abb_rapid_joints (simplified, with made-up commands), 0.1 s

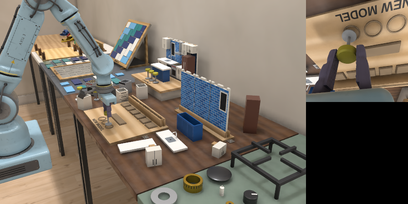R joints 5 22 -1 129 -8 33 -14, 435 -36 80, -1 0 -100, 0 100 0, 29. Torso joints 527. Base. Camera 88 -1099 568, 44 82 -38, 88 -48 -2
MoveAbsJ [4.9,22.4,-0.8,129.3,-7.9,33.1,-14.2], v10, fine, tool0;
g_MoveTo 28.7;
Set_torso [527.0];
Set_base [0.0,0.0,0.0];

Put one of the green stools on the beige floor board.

MoveAbsJ [4.5,23.2,-0.7,129.3,-7.7,32.2,-13.6], v40, fine, tool0;
g_MoveTo 23.0;
